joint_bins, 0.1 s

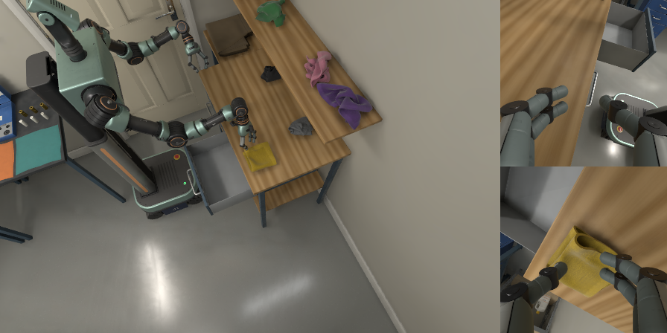R joints 36 7 70 -10 -103 -49, 602 -354 885, 2 -27 -96, 74 65 -16, 41, tips 0 -29 145, 12 29 146, -12 28 147. L joints 17 25 87 71 -95 24, 521 222 910, 10 -72 -68, -96 -24 12, 40, tips 0 29 145, 12 -28 146, -12 -28 146. Torso joints 743. Base. Camera 417 -1085 2148, 10 43 -90, 93 -35 -6

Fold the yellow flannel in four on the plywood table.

133 132 119 138 130 139 83 128 128 128 128 128 128 128 128 128 128 128 128 128 128 128 80 128 128 128 128 128 128 128 128 128 128 128 128 128
